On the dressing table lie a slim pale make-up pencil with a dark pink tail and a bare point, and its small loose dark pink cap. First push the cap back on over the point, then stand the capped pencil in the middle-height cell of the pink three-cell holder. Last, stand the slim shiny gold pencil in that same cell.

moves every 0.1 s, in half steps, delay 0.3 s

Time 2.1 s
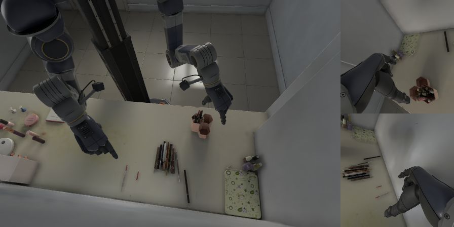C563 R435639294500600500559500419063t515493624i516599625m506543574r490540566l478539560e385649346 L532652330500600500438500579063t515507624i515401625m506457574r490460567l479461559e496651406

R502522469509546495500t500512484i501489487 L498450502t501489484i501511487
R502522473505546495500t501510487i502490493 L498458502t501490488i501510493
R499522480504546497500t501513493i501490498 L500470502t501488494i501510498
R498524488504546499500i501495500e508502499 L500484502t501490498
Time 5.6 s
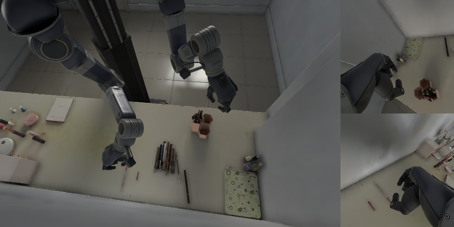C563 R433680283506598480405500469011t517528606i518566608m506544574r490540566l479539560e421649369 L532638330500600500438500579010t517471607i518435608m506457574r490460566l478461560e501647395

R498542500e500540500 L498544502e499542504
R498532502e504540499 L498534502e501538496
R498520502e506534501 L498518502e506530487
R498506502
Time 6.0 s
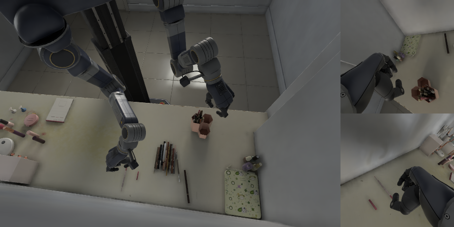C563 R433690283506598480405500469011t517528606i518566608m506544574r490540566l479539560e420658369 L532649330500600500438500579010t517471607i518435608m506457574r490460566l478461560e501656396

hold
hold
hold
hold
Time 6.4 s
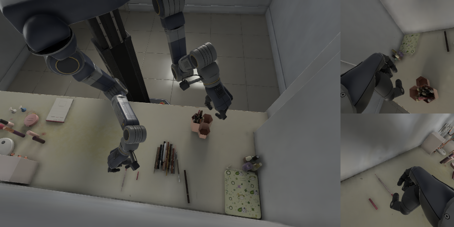C563 R433694283506598480405500469011t517528606i518566608m506544574r490540566l479539560e421665369 L532652330500600500438500579010t517471607i518435608m506457574r490460566l478461560e502663395

R498512502502498500500
R499526504506494501500
R497540506511490505500
R497548506513488504500
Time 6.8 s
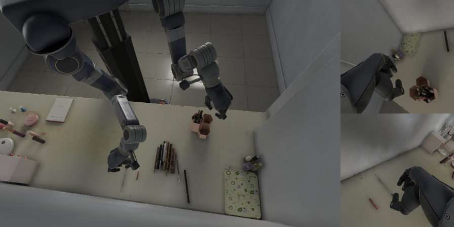C563 R433694283506598481405500469011t517528606i518566608m506544574r490540566l479539560e421664369 L532652330500600500438500579010t517471607i518435608m506457574r490460566l478461560e502662395

R497544506508492503500
R499532504504496501500
R498520502
R498512502
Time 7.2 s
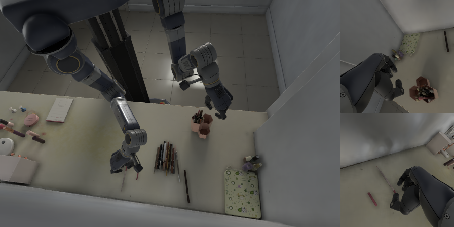C563 R433703284505599489407500462011t517528606i518566608m506544574r490540566l479539560e418665369 L532652330500600500438500579010t517471607i518435608m506457574r490460566l478461560e502662395

hold
R500506502502500500500t500500501
L500500500
hold
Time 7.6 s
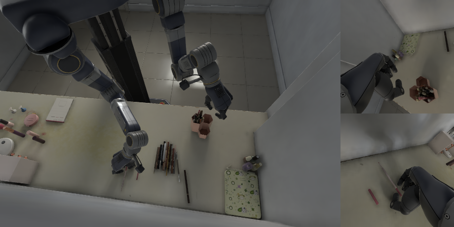C563 R433707284504599489408500461011t517528606i518566607m506544574r490540566l479539560e417665369 L532652330500600500438500579010t517471607i518435608m506457574r490460566l478461560e502662395

Rt500500501i499500501
hold
Rt500504501i500496501
R498504502
Rt500505500i500495500
Ri500495500
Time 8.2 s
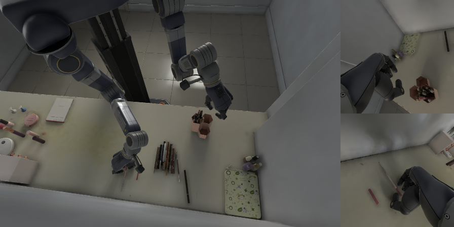C563 R433707284504599490408500461011t517529606i517566607m506544574r490540566l479539560e417665368 L532652330500600500438500579010t517471607i518435608m506457574r490460566l478461560e502662395

Ri500495500
Ri500495500
Rt500502501i500496501
Rt500503501i500496501
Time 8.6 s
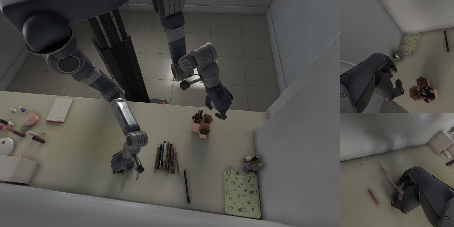C563 R433707284504599490408500461004t517533606i518560607m506544574r490540566l479539560e417665368 L532652330500600500438500579010t517471607i518435608m506457574r490460566l478461560e502662395

Ri500496501
Rt500503500i500495500
Rt500499499i500499499
Rt501501498i501498498m500500498r500500498l500500498
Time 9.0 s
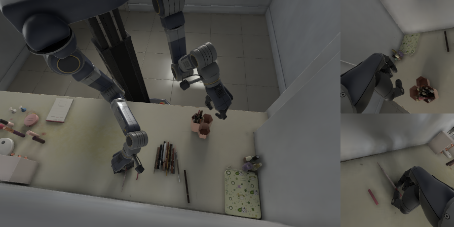C563 R433707284504599490408500461000t517535606i519556608m506544574r490540566l479539560e417665368 L532652330500600500438500579010t517471607i518435608m506457574r490460566l478461560e502662395

Rt501502498m500500497r500500497l501500497
R500496502i500498499m500500497
R500486502t500502500i500498500m500500497r500500497l501501497
R500482502t500502500m500500497r500500497
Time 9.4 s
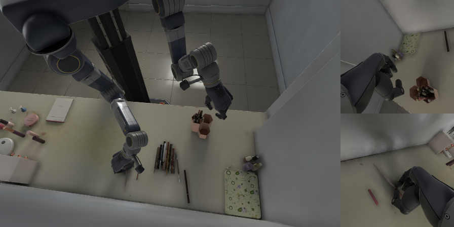C563 R433707284504599490408500461000t518536605i519554606m506544573r490540565l478539559e417665368 L532652330500600500438500579010t517471607i518435608m506457574r490460566l478461560e502662395

R498480502i500498500m500500497l500500498
R498476502t500503499i500497499m500500497r500500497l500500498
R498476502i500498499m500500497l500500498
R498484502t500501500i500499500r500501498l500501499
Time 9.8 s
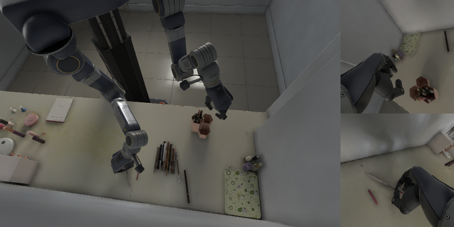C563 R433705284504599490408500461000t518537605i519553607m506544569r490540561l479540555e418665368 L532652330500600500438500579010t517471607i518435608m506457574r490460566l478461560e502662395

Rm500501500r499502500
R500500502t500502500i500498500m500500501
Rl500500501
Rm500500501r500500501
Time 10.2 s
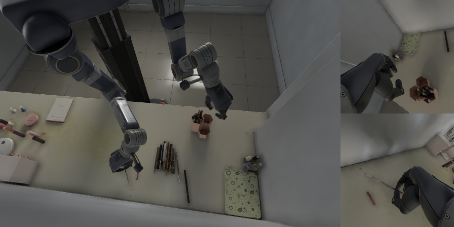C563 R433700284504599490408500461000t518537606i519553607m506544566r490540559l479540553e419665368 L532652330500600500438500579010t517471607i518435608m506457574r490460566l478461560e502662395

Ri501497499
R498496500500496500500t500505498i501495497 Li500499500
R496488499502488500500t500508496i501493495m500500499r500500499l501500499e479504493
R494480499504476499500t501509495i502492494m500500498r500501498l501501498e462508489
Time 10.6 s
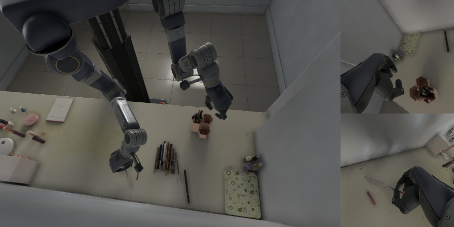C563 R433701284504599490408500461000t518537606i519553608m506544567r490541560l478540554e419665369 L532652330500600500438500579010t517471607i518435608m506457574r490460566l478461560e502662395

R490476497506464501500m500500497r500501497e461506495
R491472493508456499500i501491495l500501498e479500509
R491470493507454495500t501509496m500501498r500501498e501496522
R489470493505454495500t501509495i497494497m500501498r500501498 L492504497
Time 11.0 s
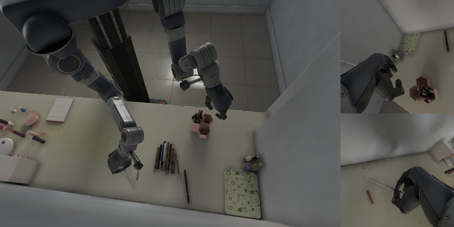C563 R432698284505600493414501449000t518537606i522553608m506544566r490542559l479541553e415666367 L532652330500600500438500579011t517471607i518434608m506457574r490460566l478461560e502662395

R489472493503454494500t502512493i498491495l500500499 L481508491500498500500
R491482495501472496500t503514492i499490493 L483506492
Rt503515492i500488492 L492502499
Rt504515491i502487491
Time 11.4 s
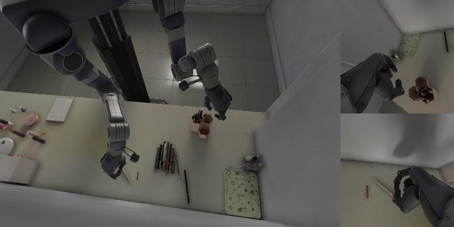C563 R430691282509600501437506423000t517541605i523549606m506545563r490543556l478542552e413665371 L530653329500600500438500579011t517471607i518434608m506457574r490460566l478461560e501662395

Rt505516490i503486490 L500500502498500500500
Rt504510494i502492494m500501498r500501498l500501499
Rt503505497i501496497m500501497l500501498 L498498502
Rt502500499i500500499r499501498
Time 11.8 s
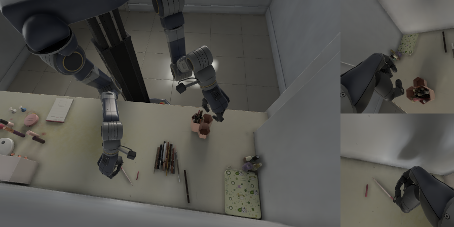C563 R430690282510599502443507418000t515541606i520550607m506545563r490543556l478542551e414665372 L529654328500600500438500578011t517471607i518434608m506457574r490460566l478461560e501663395

Ri501501499m500500501r499500500l500500501
R497504504500506502500t501498499i500504500m500499504r500499502l501499502 L500500502
R495510509501514504500t501493501i499509501m500499505r501496505l501499504
R492518515499524508500t500490502i498512501m500499507r500497510l501498506
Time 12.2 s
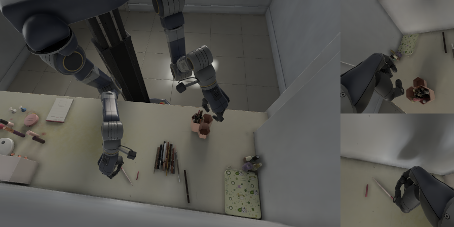C563 R430690282510599502443507418000t516540606i520551607m506546560r490544554l478543549e414665372 L529654328500600500438500578011t517471607i518434608m506457574r490460566l478461560e500663396

R490524517499530510500t500491502i498510501m500499510l501498508
R490528517499528510500t500495500m500498508r500500506
R490528515499526510500t501499499m500500505l500499503
R496534513501518506500m500500502r500500501
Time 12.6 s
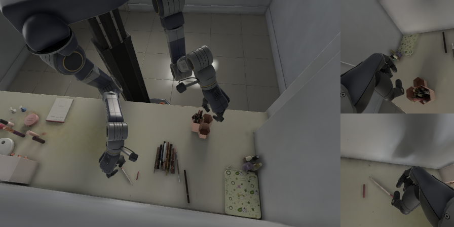C563 R428693284506600501432505426005t517532607i519561608m506545567r490540562l478541555e414665373 L529654329500600500438500578011t517471607i518434608m506457574r490460566l478461560e500663396

R497538504i500499500r500500501
R498536502
R498532502t500501501l501500501
R498524502
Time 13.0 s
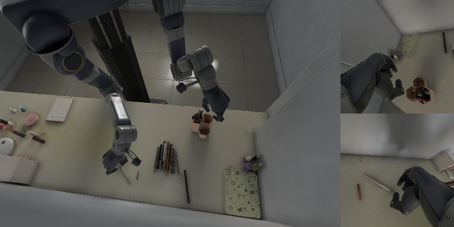C563 R427700286500600500421500438009t518530606i518564608m506544574r490540566l478539559e415664373 L529654329500600500438500578011t517471607i518434608m506457574r490460566l478461560e500663396

R500514502
R500506500
R500504502500500500500
hold
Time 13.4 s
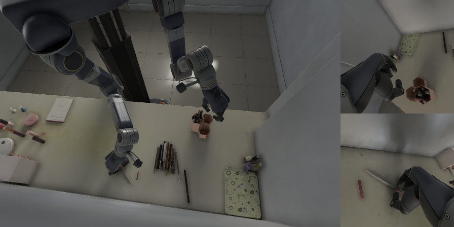C563 R427707286500600500421500438007t518531607i518563608m506544574r490540566l479539560e416664375 L529654329500600500438500578011t517471607i518434608m506457574r490460566l478461560e500663396

Rt500502500i500497501
Rt500504500i500495501
hold
Rt500503500i501495500
Rt500502500i501495500
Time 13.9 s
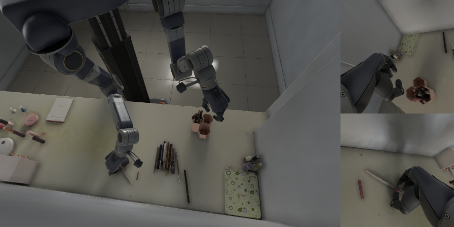C563 R427707286500600500421500439007t518531607i518563607m506544574r490540566l479539560e416664375 L529654329500600500438500578011t517471607i518434608m506457574r490460566l478461560e500663396

Rt500502500
Rt500502500i500496501
Rt500502500i500496501
Rt500503500i500496500
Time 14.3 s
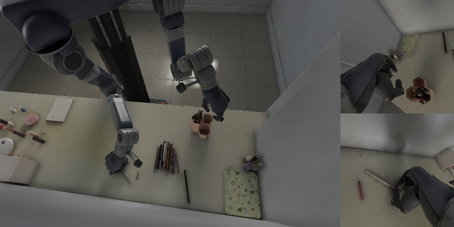C563 R426707286500600500421500439000t518535607i519557607m507544574r490540566l479539560e416664375 L529654329500600500438500578011t517471607i518434608m506457574r490460566l478461560e500663396

Rt500499499i500500499
Rt500502498i500498498m500500498r500500498l500500498
Ri501497498m500500497r500500497
Rt501503498m500500497l500500497
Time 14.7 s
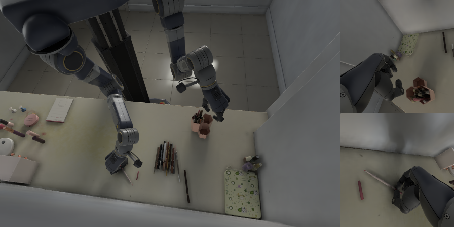C563 R426707286500600499421500439000t518537607i519553608m507544574r490540566l479539560e416664375 L529654329500600500438500578011t517471607i518434608m506457574r490460566l478461560e500663396

R500496502m500500497r500500497l501500497
R500488502t500503499m500500497r500500497
R500482502m500500497r500500497l500500498
R500480502i500497499m500500497r500500497l500500498e504500497
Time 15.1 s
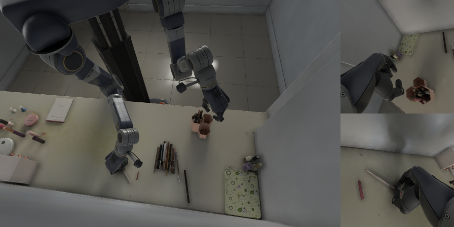C563 R427707286500600500421500439000t518537606i519553607m507544572r490540564l479539558e416664375 L529654329500600500438500578011t517471607i518434608m506457574r490460566l478461560e500663396

R498476502m500500497l500500498
R498474502
R498484502i501496498m500501498r500501498l500501499
hold
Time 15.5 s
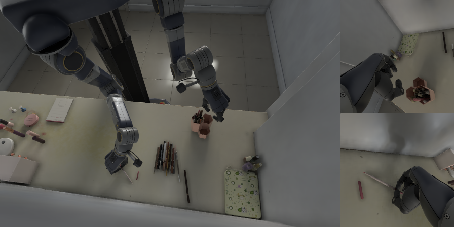C563 R427704286500600500421500438000t518537606i519553607m507544568r490540560l479539555e416664375 L529654328500600500438500578011t517471607i518434608m506457574r490460566l478461560e500663396

hold
R498492498502492500500t500503499m500500499r499501499l500501499 L485506494500498500500
R494486497504482499500t501506497i501494496r499502500 L468514484
R485478494505472495500t501510495i501490494 L448522473498496500500
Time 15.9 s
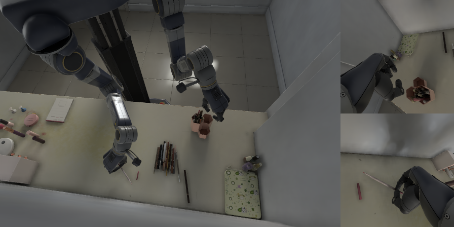C563 R427700286500600500421500438000t518537606i519553608m507545565r490541558l479540553e416664374 L529654329500600500438500578011t517471607i518434608m506457574r490460566l478461560e500663396

R479470491507462493500t502511494i502489493r500501499 L432530463498494502500
R472466488507458491500m500500499l500500499 L424534458498494502500
R468466484504458487500t501512494 L421534456498494502500
R465468480498458484500r500501499l500501499 L421534456498494502500
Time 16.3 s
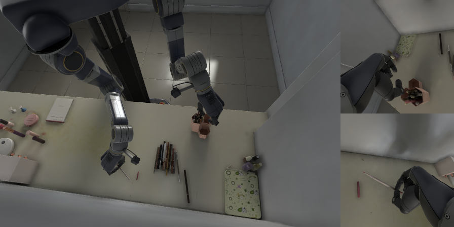C563 R425698286502600503430503429000t518538606i520552608m507545564r490542558l478541552e416664375 L523657325499600499436500577011t517471607i518434608m506457574r490460566l478461560e498663396

R467470478494458485500t501511494 L424532458496494501500
R469474480490460483500 L424532458496494501500
R471480482483460482500 L424532458498494502500
R474484483479462483500 L424532458498494502500
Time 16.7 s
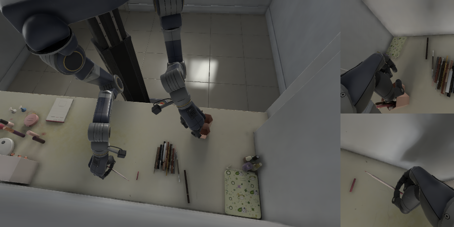C563 R419690282509599508457511411000t518538606i519552608m507545563r490543557l478541551e416664375 L505665314498600499433500574011t517471607i518434608m506457574r490460566l478461560e495663395

R476488487476464483500 L426532460496494503500
R479490493472466484500 L424532460496494503500
R483492496470468484500 L424534458498494502500
R486496498470470484500 L426534458498494502500
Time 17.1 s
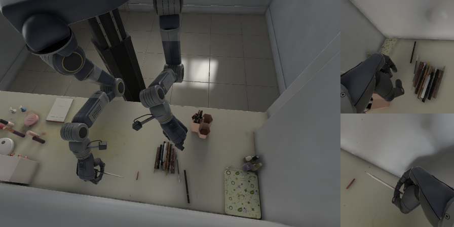C563 R413686277520598501487504401000t518538606i519552608m507545563r490543556l478542551e418664373 L489672304497600497429500570011t517471607i518434608m506457574r490460566l478461560e491661389

R484496500468470486500 L426534458496492503500
R484494504464470489500 L426536460496492503500
R487494506464472489500 L428536461496492503500
R487494508464472491500 L435538464496492503500
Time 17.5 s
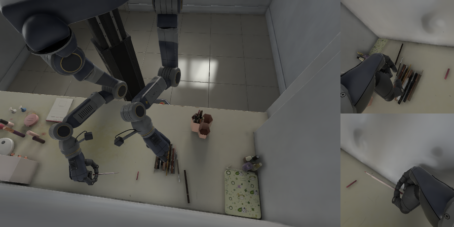C563 R409684275532594489508485401000t518538606i519552608m507545563r490543556l478542551e421664371 L474679295496600496426500567011t517471607i518434608m506457574r490460566l478461560e486657381

R487494508463472493500 L441538470497492504500
R485492510463472493500 L459530479
R485490512463474495500 L478518489498496502500
R483488510465476497500 L492508497
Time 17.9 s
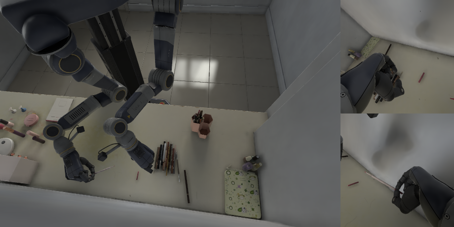C563 R406683275546584472528456415000t518538606i519552608m507545563r490543556l478542551e420665368 L456689284495600493421501562011t517471607i518434608m506457574r490460566l478461560e477650372

R479486511469476496500
R479486509477484497500
R483488506488492500500
hold
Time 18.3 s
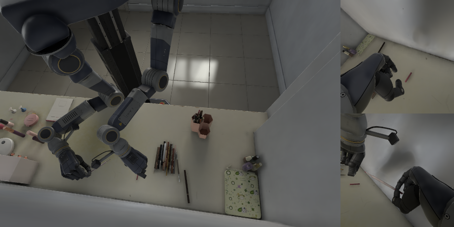C563 R403681276556573460541434437000t518538606i519552608m507545563r490543556l478542551e416666363 L449694281494599492419500559011t517471607i518434608m506457574r490460566l478461560e472646369

R498496502500498500500i503488492m500501499r500500499
hold
hold
hold
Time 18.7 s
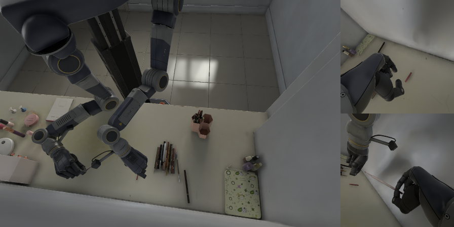C563 R399678277560567456545427449000t518538606i519552608m507545563r490543556l478542551e412667359 L449694281494599492419500559011t517471607i518434608m506457574r490460566l478461560e472646369

hold
hold
R503498504 L503498504
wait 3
L498510498
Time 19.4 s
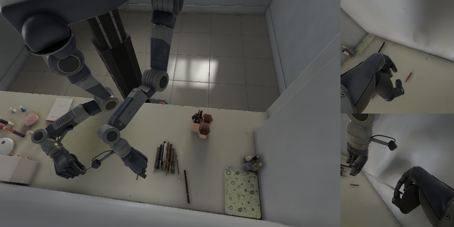C563 R399678277560567457545427449000t518538606i519552608m507546563r490543556l478542551e412667359 L450694281494599492419500559011t517471607i518434608m506457574r490460566l478461560e472646369

L495524495
L491538491500502500500
L491546491
L493540493498502500500
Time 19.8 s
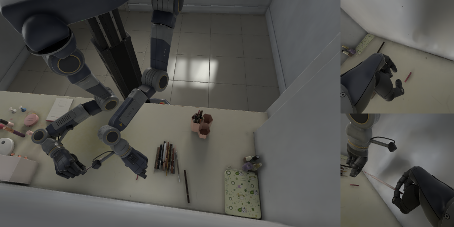C563 R400678277560567457545427449000t518538606i519552608m507546563r490543556l478542551e412667359 L449696280494599492419500559011t517471607i518434608m506457574r490460566l478461560e472646369

L497530496
L500520500
Rt501510495i503488491 L500512502
hold
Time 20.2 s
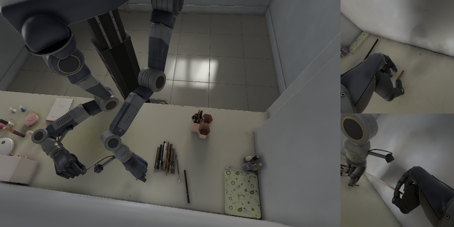C563 R400678277560567457545427449000t518538606i519552608m507546563r490543556l478542551e412667359 L448705278494599492420500560011t517471607i518434608m506457574r490460566l478461560e469643367

hold
L501504504t501496500i500504500
Lt500495500i500505500
hold
L501504506i500505500
